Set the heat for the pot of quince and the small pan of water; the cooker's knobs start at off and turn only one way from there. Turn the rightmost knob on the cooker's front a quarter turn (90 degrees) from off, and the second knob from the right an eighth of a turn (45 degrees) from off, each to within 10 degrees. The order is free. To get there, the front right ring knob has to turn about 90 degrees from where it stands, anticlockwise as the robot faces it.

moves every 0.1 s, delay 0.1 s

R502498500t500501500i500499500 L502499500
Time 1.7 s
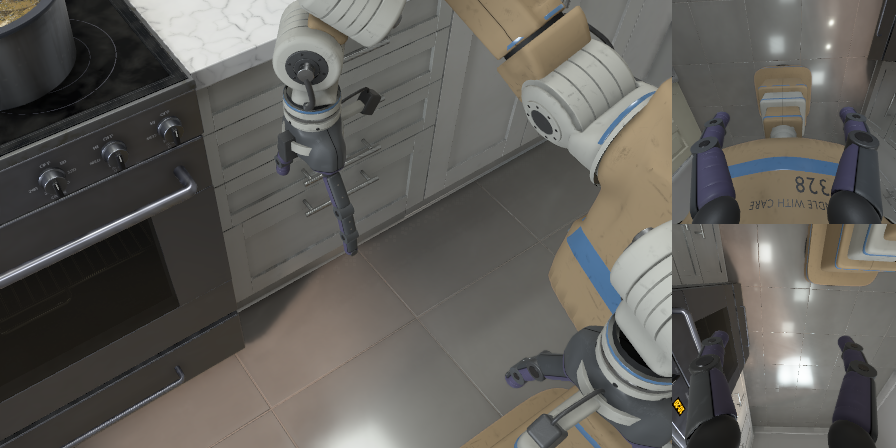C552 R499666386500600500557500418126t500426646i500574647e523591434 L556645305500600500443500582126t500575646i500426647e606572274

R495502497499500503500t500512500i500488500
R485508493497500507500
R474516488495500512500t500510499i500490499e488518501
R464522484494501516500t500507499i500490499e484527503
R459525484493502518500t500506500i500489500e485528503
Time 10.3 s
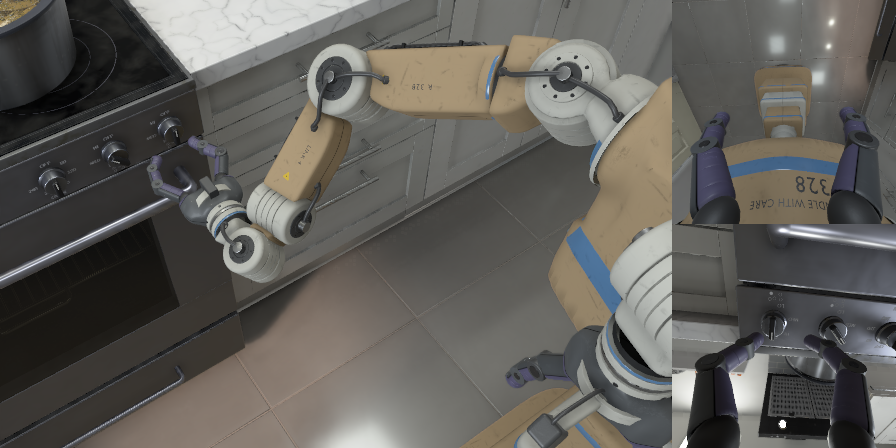C552 R444702442443500582418503443047t500468646i500531646e512655429 L556645305500600500443500582126t500575646i500426647e606572274

R495497518496501506500
R494497514497500504500
R495498511498500503500
R497498507
R499498503
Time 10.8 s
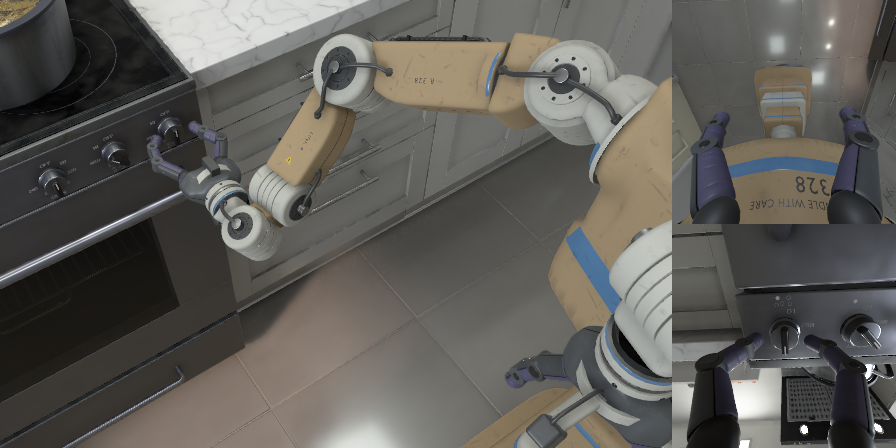C552 R442702451443500582418491444047t500468646i500532646e513655433 L556645305500600500443500582126t500575646i500426647e606572274

hold
hold
Rt500505500i500495500
Rt500512500i500489500
hold
Rt500501500i500499500
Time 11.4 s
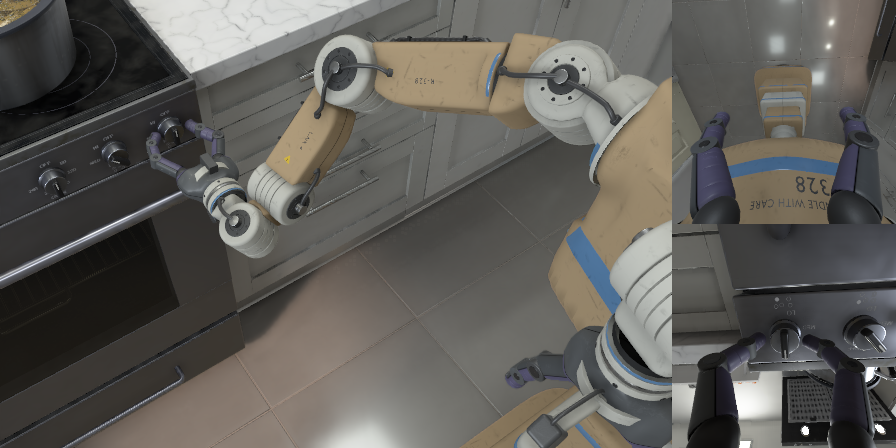C552 R441702452443500582418490444038t500473646i500528646e514655433 L556645305500600500443500582126t500575646i500426647e606572274

Rt500508497i500486496
Rt500521491i500468486
Rt500532483i500454473
hold
Rt500533484i500454473
Rt500532484
hold
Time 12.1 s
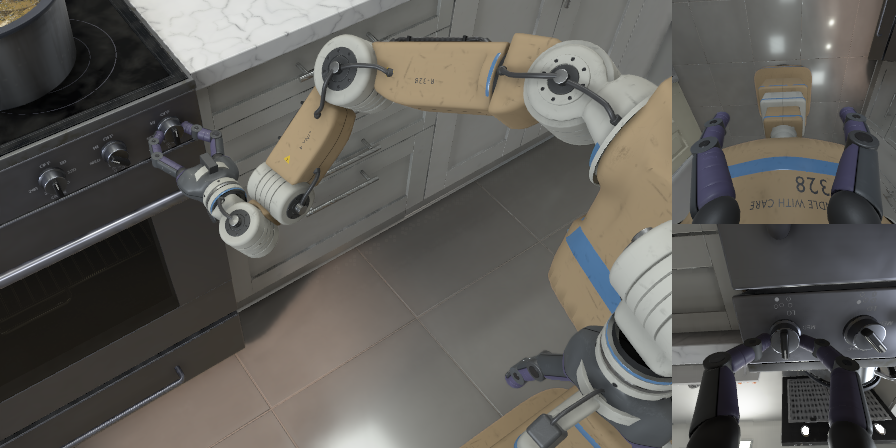C552 R441702452443500582418490443028t500478645i500523645e514655433 L556645305500600500443500582126t500575646i500426647e606572274

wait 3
R501498500501500499500
R501498500506500492500
R501498500512500483500
R501498500517500474500
R501498500521500469500
R502498500524500466500
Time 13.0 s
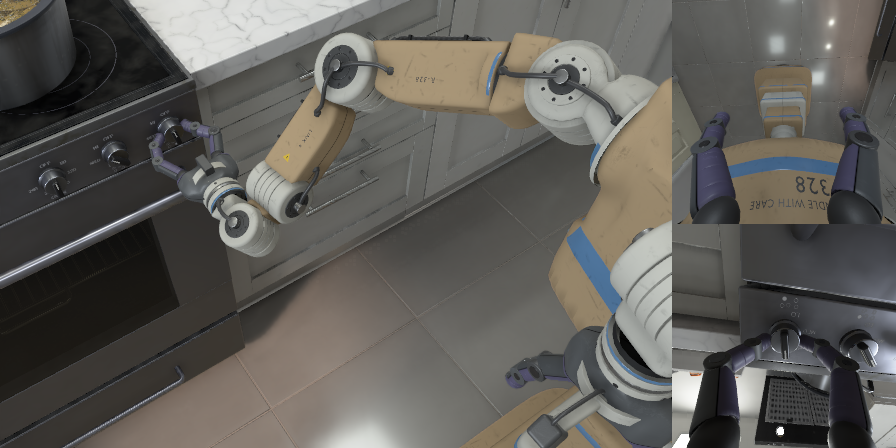C552 R441702452443500582418510443028t500478645i500523645e514655433 L556645305500600500443500582126t500575646i500426647e606572274

R502498500524500466500
R502498500524501466500
R502498500524501466500
R502498500524501466500
R502498500523500466500
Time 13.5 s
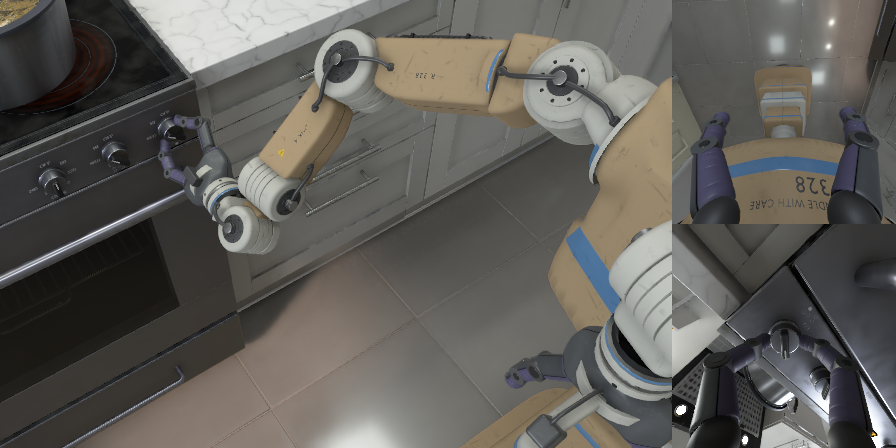C552 R441702452443500582446575462028t500478645i500523645e514654433 L556645305500600500443500582126t500575646i500426647e606572274

R502498500520500471500
R502498500515501478500
R503498501509501488500
hold
R503497501501500500500
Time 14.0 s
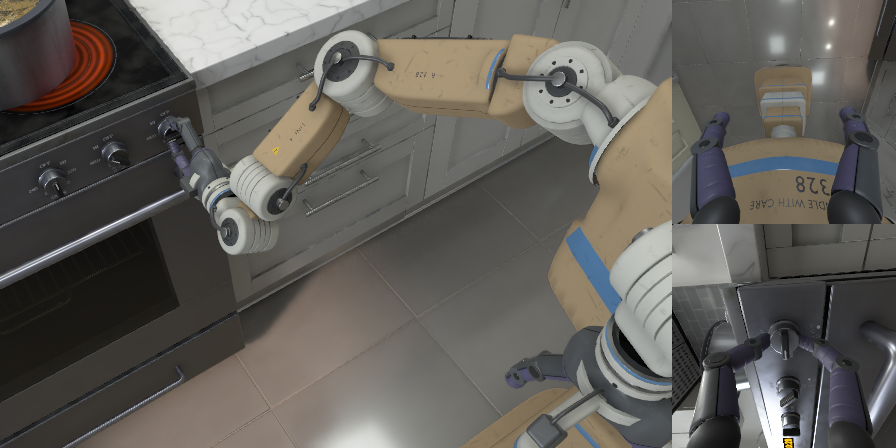C552 R441702452443500582492600494028t500478645i500523646e514655433 L556645305500600500443500582126t500575646i500426647e606572274

hold
R503497500t500525490i500463482
R505497497t500509497i500486496
R507497493t500499500i500501500
R510498485t500497500i500502500
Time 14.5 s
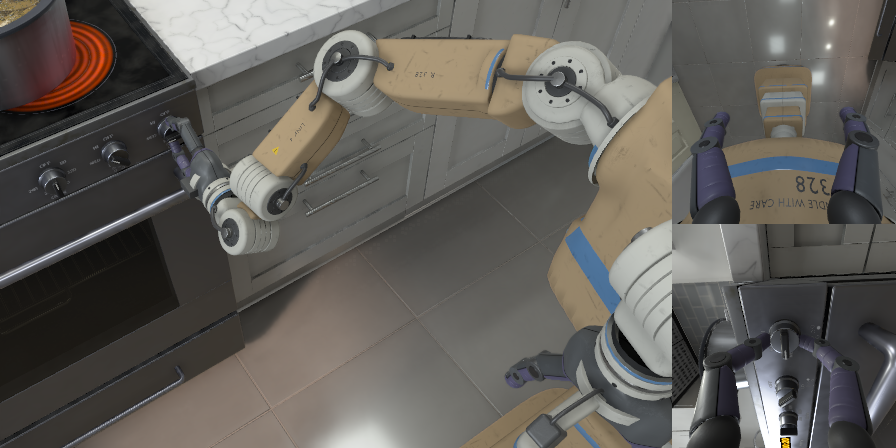C552 R441702452443500582493600495029t500478645i500523646e514655433 L556645305500600500443500582126t500575646i500426647e606572274

R509498476t500494500i500504500
R503498467t500483501i500516500
R496498461t500484501
R491498462i500511500
R490498466
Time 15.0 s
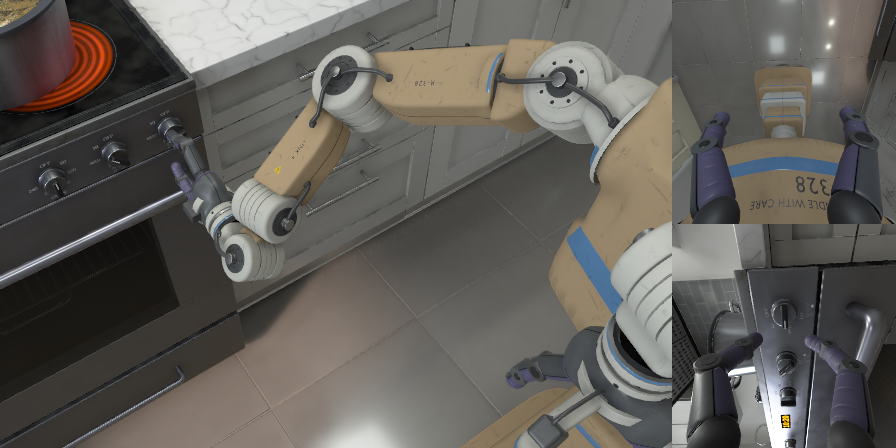C552 R443702438443500582493600495055t500464646i500535646e512659427 L556645305500600500443500582126t500575646i500426647e606572274

R493498475
R496498484
R499498493
hold
hold
